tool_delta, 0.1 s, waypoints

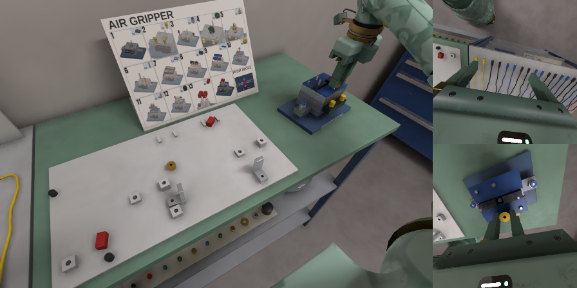R 340 332 525, -2 100 1, 87 1 49, 22. L -447 195 -116, 0 100 0, -88 0 -48, 110. Base. Head -29 49. Camera 1318, 0 75 66, 100 0 0

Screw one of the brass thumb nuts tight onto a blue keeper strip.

R500500504500500511478 L500501500 B500500499 E501500
